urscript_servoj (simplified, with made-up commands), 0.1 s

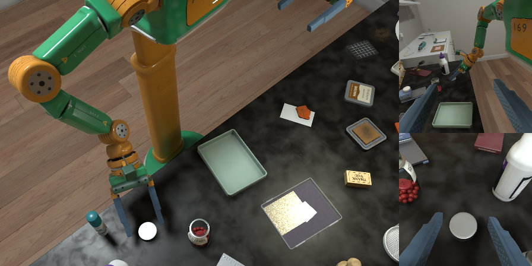R joints 156 93 137 114 -28 -50 -47, 301 -408 42, 66 -34 -68, -46 -89 0, 65. L joints 34 56 -17 98 -42 90 -67, 304 103 328, -19 -95 -23, -98 20 -2, 80. Torso joints 853. Camera 567 -512 843, -36 40 -85, 74 67 0
right: servoj([2.7190, 1.6314, 2.3922, 1.9818, -0.4906, -0.8658, -0.8168])
right: rq_move(48)
left: servoj([0.5962, 0.9711, -0.2931, 1.7075, -0.7246, 1.5684, -1.1713])
left: rq_move(0)
set_torso([0.853])

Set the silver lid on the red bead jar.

right: servoj([2.7537, 1.7169, 2.4017, 1.9051, -0.4869, -0.8212, -0.8819])
right: rq_move(99)
